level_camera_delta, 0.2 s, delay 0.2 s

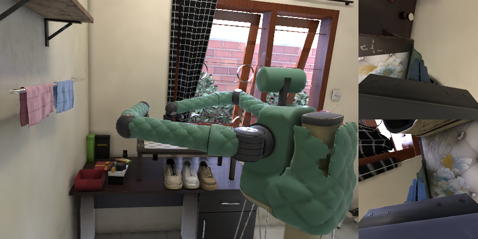R -61 397 1828, -11 70 70, 11 71 -69, 2. L -251 398 1798, -11 70 70, -11 -71 69, 2. Base. Camera 1457, 1 19 98, 100 -6 0

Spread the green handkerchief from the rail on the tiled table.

R515537406499500500498 L515537405499500500498 B500500500
